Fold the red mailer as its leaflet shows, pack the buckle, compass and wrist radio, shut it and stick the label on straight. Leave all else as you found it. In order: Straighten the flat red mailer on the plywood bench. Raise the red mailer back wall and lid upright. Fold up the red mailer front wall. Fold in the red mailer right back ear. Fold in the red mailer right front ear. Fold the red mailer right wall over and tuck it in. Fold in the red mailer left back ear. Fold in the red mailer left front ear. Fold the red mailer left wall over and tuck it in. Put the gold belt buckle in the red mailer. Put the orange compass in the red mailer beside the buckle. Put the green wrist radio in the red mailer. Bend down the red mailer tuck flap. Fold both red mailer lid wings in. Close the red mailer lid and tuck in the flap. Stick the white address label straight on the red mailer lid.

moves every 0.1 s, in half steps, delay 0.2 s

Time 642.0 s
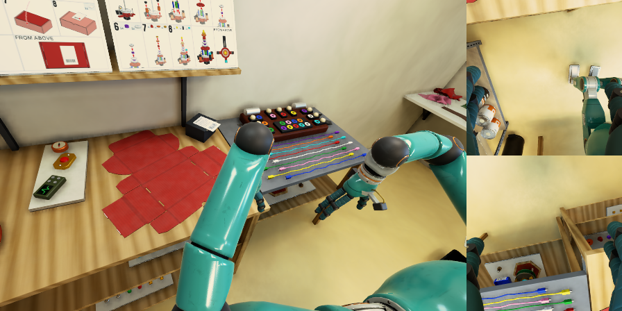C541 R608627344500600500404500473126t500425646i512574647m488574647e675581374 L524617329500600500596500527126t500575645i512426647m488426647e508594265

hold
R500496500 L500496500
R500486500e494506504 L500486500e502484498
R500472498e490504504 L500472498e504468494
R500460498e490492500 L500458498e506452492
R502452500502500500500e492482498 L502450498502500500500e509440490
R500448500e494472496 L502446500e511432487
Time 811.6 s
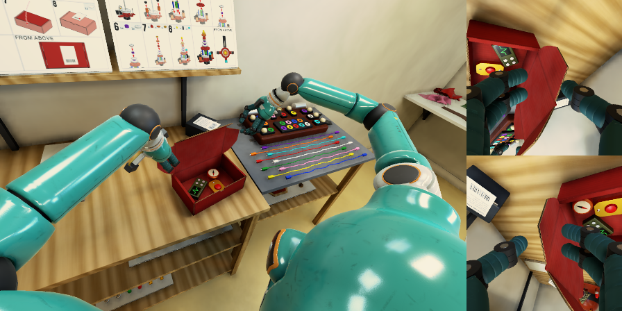C541 R533617425448585510527527408035t500473645i512526647m488526646e635576399 L468612366503586551418473550036t500527646i512475647m488474647e447569264

hold
L498500504502504502500
hold
hold
hold
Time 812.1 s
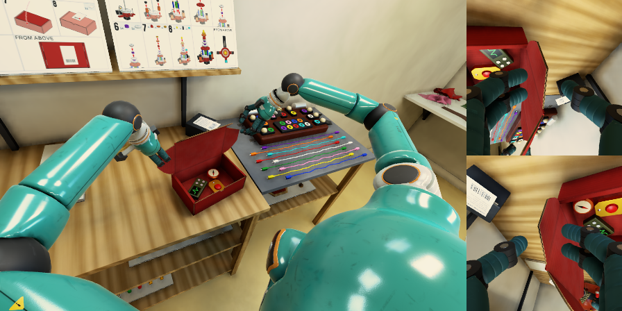C541 R533617425447584510527528408035t500473645i512526647m488526646e636576399 L463616375511584553429469564036t500527646i512475647m488474647e449574271

R494510500498502500500t500504500i500495499m500497500 L506510498500496500500t500495500i500504500m500504500
R486518499496504498500i500494499m500496500 L512518495500494500500t500494500i500505500m500505500
R482522499496504498500t500504500i500495500 L510522502498494500500t500494500i500505500m500505500
R484522501t500504500i500496500m500496500 L504522510t500494500i500505500m500505500
R486524503t500504500i500496500m500496500 L505524514t500494500i500505500m500505500
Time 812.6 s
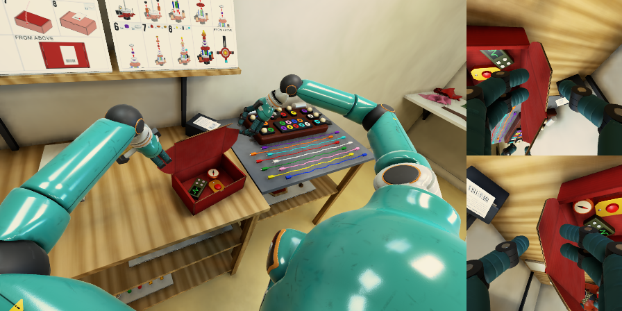C541 R532619425448585510525526407030t500476645i512523646m488524646e634577400 L464618375510584553428469562029t500523646i512477647m488477647e449575270

R486524503t500504500i500496500m500496500 L505524514t500494500i500505500m500505500
R486522503t500504500i500496500m500496500 L503522512t500499500i500505500m500505500
R488522503t500504500i500496500m500496500 L503520512i500505500m500505500
R494514500t500504500i500496500m500496500 L502512508i500505500m500505500
Rt500504500i500496500m500496500 Li500505500m500505500
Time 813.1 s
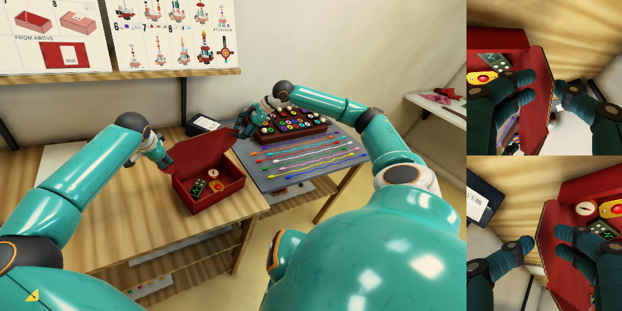C541 R528625425448585509525525406019t500482645i512517646m488519646e630581401 L465624378509585553427470561015t500516646i512484647m488484647e451578274

Rt500504500i500496500m500496500 Li500505500m500505500
R500498498498504500500t500504500i500496500m500496500 L502500498500496498500i500505500m500505500
R502500492494524500500t500504500i500496500m500496500 L510502494498474494500i500505500m500506500
R501500482490544500500t500499500i500496500m500496500 L515500489497450488500t500498499i500501499m500501499
R503500476486554503500i500496500m500496500 L521498487497440486500t500491497i500505498m500505498e500484502
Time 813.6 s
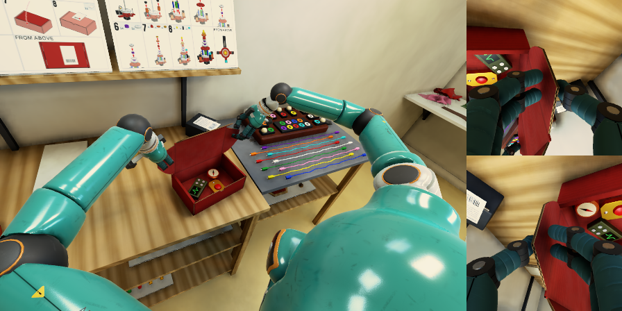C541 R527627425448585510523525406008t500487645i512512646m488513646e630582401 L466626379509585553426470560010t500518646i512491647m488491647e451579274

R501500476486558505500i500495500m500501500 L523500489497438484500t500482493i500510495m500510495
R499502476486558505500t500502499i500500499m500500499 L526502493499438484500t500476489i500516492m500517492
R495502474486556507500t500513495i500495497m500494497 L528502495501438484500t500478488i500514492m500519490
R495504474488556509500t500521490i500489494m500486494 L528500497503438484500t500479489i500511495m500520490
R493504474493558510500t500526486i500485492m500482492 L528500499505436486500
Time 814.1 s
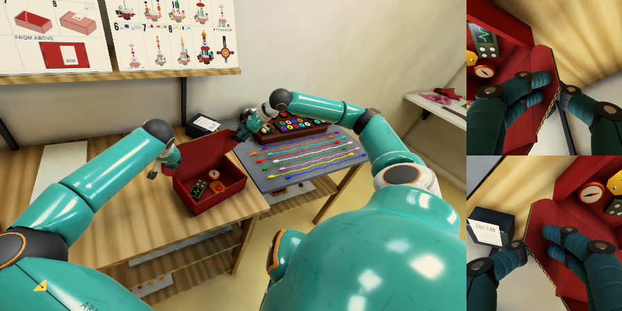C541 R527627420454586524477514404007t500484646i512506646m488511646e629582401 L471626376492586551403482515000t500513645i512500644m488493646e452577276

R491504472495558512500t500522488i500488494m500481491 L530502503509436488500i500511495
R491506472495558512500t500520490 L532504502511438489500i500511494
R491508470499556514500m500483492 L532506502514438491500e528510541
R493512470507554518500 L532508504518438495500
R498520468515548523500 L534512500524440501500
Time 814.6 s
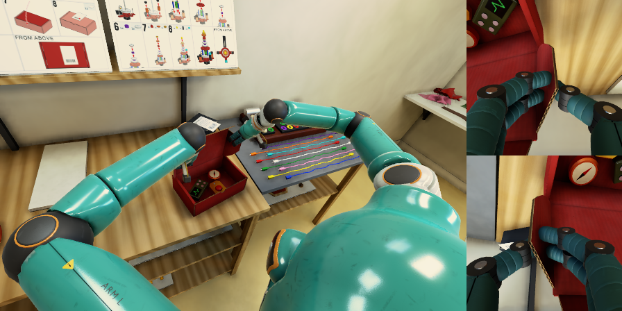C541 R526628413462584540430502428000t500490644i512502643m488508645e622587402 L478627375474585546409495458000t500512644i512500644m488494646e456579284

R504530466521538527500 L536518496528446507500
R510538469527522529500 L533526486535462516500
R515546473531510528500 L531532478541480524500
R519550475533504528500 L527538475541492528500
R519550479535500526500 L521542477540498530500e516544505
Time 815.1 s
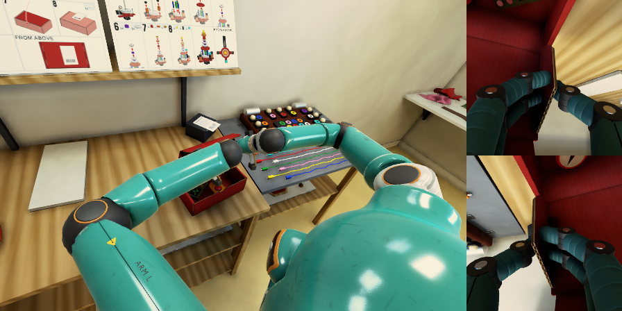C541 R526631405464567565409491459000t500490644i512502643m488507645e615599400 L486631374448572546440507421000t500512644i512500644m488494646e465586294

R515552483537496524500 L517544479538502530500e520542507
R513552487537496522500i500487493 L515544481536504530500
R513552489535496522500 L511544483534504530500
R512550491533496520500 L509542488531504528500
R508534494521496511500 L506524494521502519500
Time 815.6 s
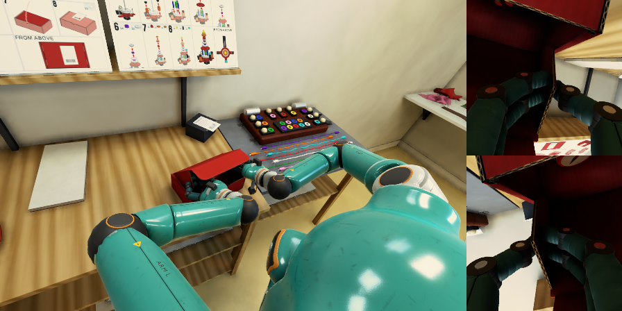C541 R530641400451532581413481454000t500490644i512502644m488507645e622614393 L491642368432535564437518424000t500512644i512499644m488495646e470598295

L504508498
hold
L500500500
Lt500485493i500509495m500514493
Lt500495498i500503499m500505498
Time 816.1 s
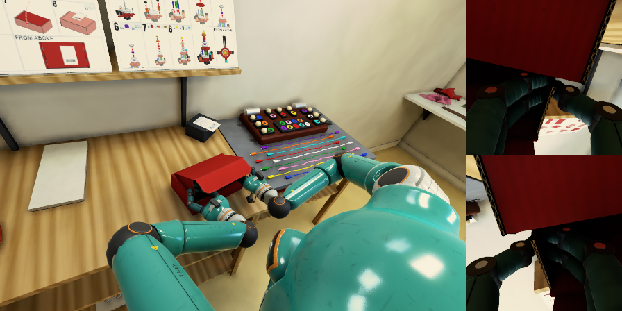C541 R532647399446514583416479450000t500490644i512502644m488507645e625620389 L492647367429515569433519428000t500512644i512499644m488495646e474606296

Lt500501500i500499500m500499500
Lt500502500i500498500m500498500
Lt500503500i500497500m500497500
Lt500503500i500495500m500496500
Lt500512500i500482502m500484500
Rt500519490i500486492 Lt500521499i500479502m500480500
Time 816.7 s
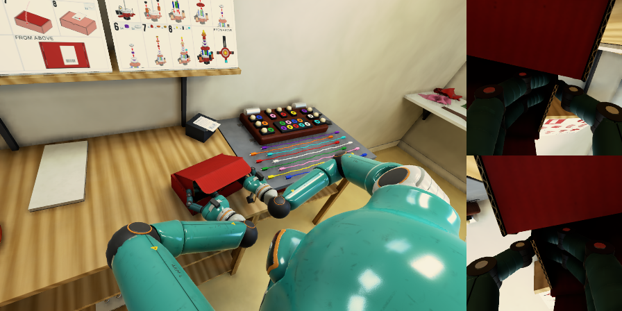C541 R532647399446514583416479450000t500490644i512502644m488507645e625620389 L492647366429515569433519428004t500516645i512497644m488493646e474606296

Lt500518500i500478502m500481500
Lt500507500
Lt500498500
Li500496500
Lt500497500
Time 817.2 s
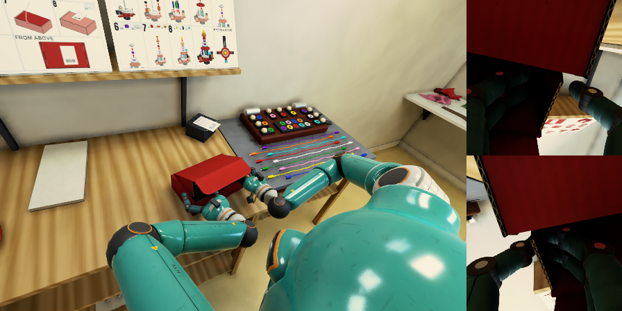C541 R532647399446514583416479449000t500490644i512502644m488507645e625620389 L492647367429515569433519428046t500536645i512474646m488472646e474606296

L500500498
L502500498
hold
L504500496
L517496475
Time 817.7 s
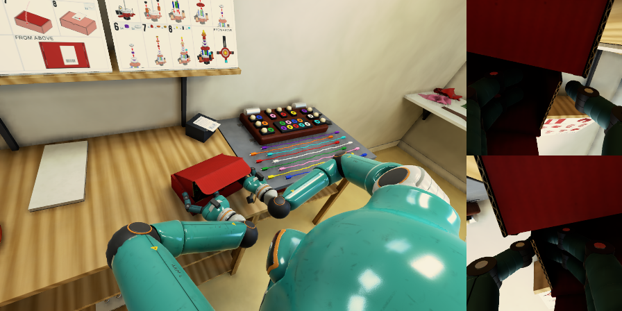C541 R532647399446514583416479449000t500490644i512502644m488507645e625620389 L492647366429515569433519428045t500531645i512470646m488470646e474606296

L522496453e498504496
Rt500518491i500485491 L489498434e473494477
L446494427502500498500e442482453
L435478435507498486500e429474437
L446458453512496469500e435468435
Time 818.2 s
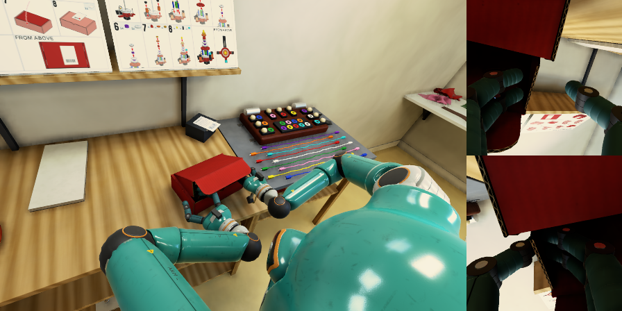C541 R532647399446514583416480449000t500490644i512502644m488507645e625620389 L492646355430515570433520428045t500531645i512470646m488470646e472606294

L469436476520492455500e447466443
L490422493523488445500e462472454
L498416502525486441500e472478465
L502418506525484441500e481484475
L523430517523484443500e500500502
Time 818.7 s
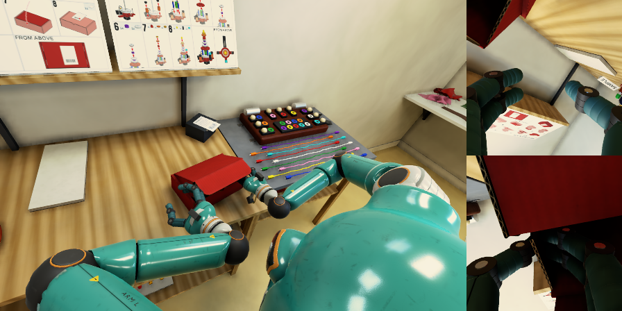C541 R532647399446515583416480449000t500490644i512502644m488507645e625620389 L483631346433529569452553430045t500531645i512470646m488470646e457598278

L546446534523486445500e524518531
L573472550520488453500e547534560
R500502502 L589492562518490459500e568540575
L597500567518490463500e578540576
L597504565516492463500e581538568
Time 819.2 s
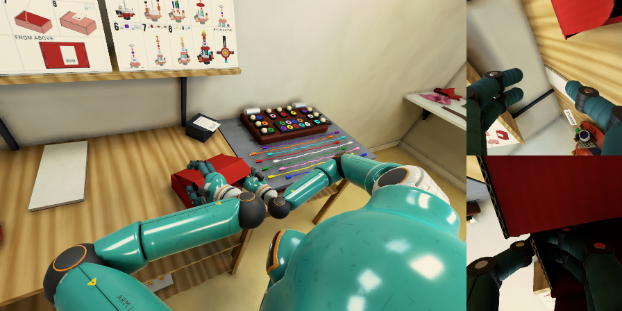C541 R532647399446515583416480449000t500490644i512502644m488507645e625620389 L495618355443546568495581441045t500531645i512470646m488470646e459600282

L589514560514492467500e577536552
L572524548511494471500e564532535
L544528530507496484500
L514528509504500494500
L502518500
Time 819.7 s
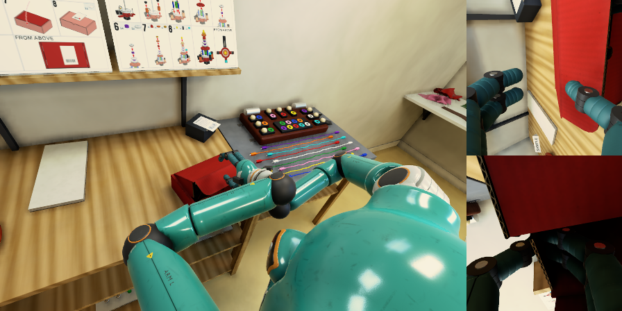C541 R532648399446515583416480449000t500490644i512502644m488507645e625620389 L518622371453553571525585453045t500531645i512470646m488470646e480610298

Ri500484490m500485493
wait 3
Rt500509496i500492496m500492497
Rt500501500i500500501m500499500
Rt500499500i500502500m500501500
Rt500498500i500503500m500503500
R500500500t500497499i500503499m500504499
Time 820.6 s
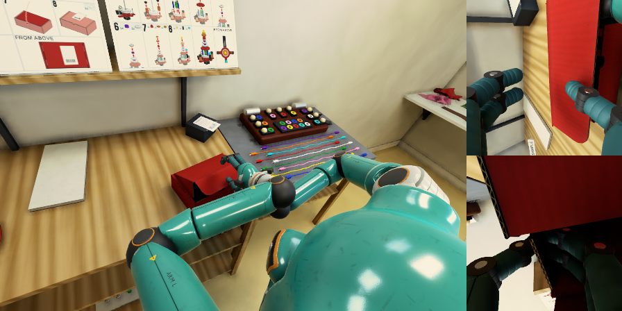C541 R532648399446515583416480449000t500489645i512503644m488508645e625620389 L519625371454552571525585454045t500531645i512470646m488470646e481612298

R500500500t500492500i500511501m500509500
Rt500483500i500521502m500517501
Rt500476501i500527503m500524502
Ri500524501m500520501
Rm500513500
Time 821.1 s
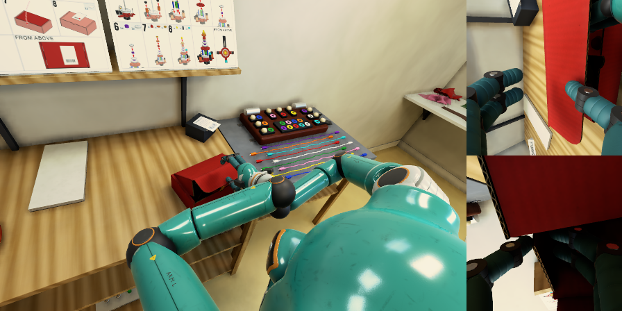C541 R532648399447515583416480450026t500476645i512518645m488521646e625620389 L519625371454552571525585454045t500531645i512470646m488470646e481612298

Ri500508500
Rm500503500
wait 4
R502500498
R502500496 Lt500501500
R509500488e500498500 Lt500501501
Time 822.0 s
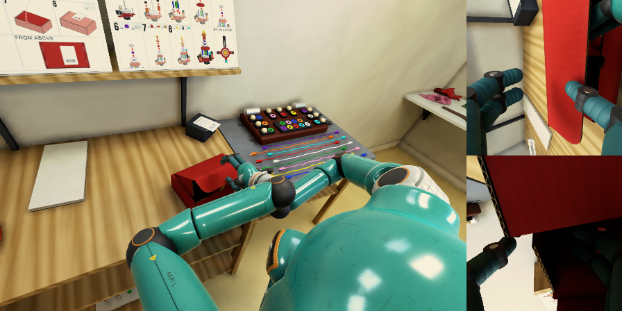C541 R532648399447515583416480450059t500461646i512537646m488538647e625620389 L519625371454552571525585454044t500531645i512470646m488470646e481612298

R519498473e504502498
R533496472
R545500486
R559500511 Lt500501500
R572502538
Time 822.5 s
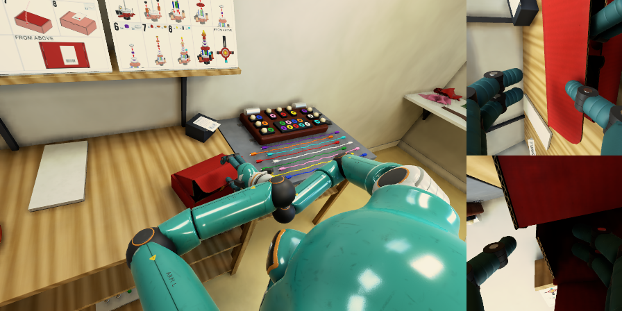C541 R536647394447515583416480450059t500461646i512537646m488538647e627621389 L519625371454553571526585454045t500531646i512470646m488470646e481612298

R569496559498500498500e569422515
R555486567492498492500e557402519
R525472569481498485500e537390524
R491456567471496477500 L498502500
R465444562465496474500 Lt500500499
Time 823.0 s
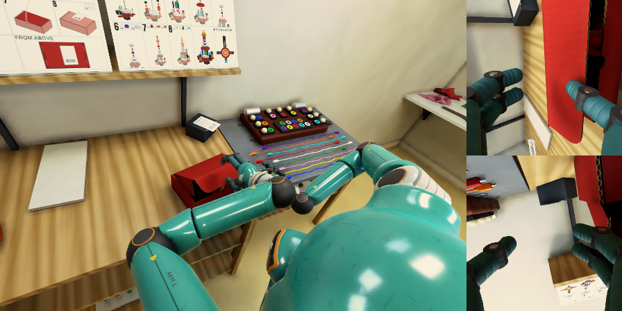C541 R553646405446519582416481450059t500461646i512538646m488538647e643604391 L519625371454552571525585454045t500532646i512470646m488470646e481612298

R454446550463494472500
R450452543460494470500
R440458535460494470500
R423466522458492470500
R408472509454492468500
